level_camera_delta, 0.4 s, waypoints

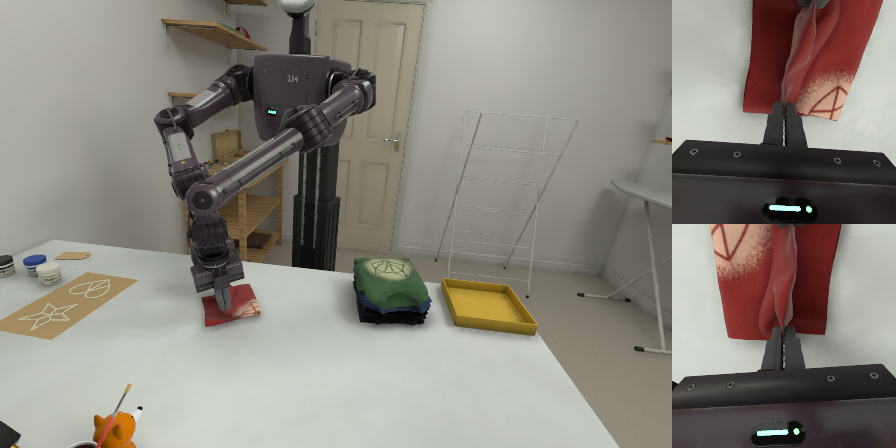R -288 501 845, 17 99 -3, -86 13 -50, 2. L -245 500 740, 7 99 14, 86 -14 50, 2. Base. Camera 548, 2 34 94, 100 -7 0

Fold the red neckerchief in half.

R493510496500500500498 L491510495500500500503 B500500500
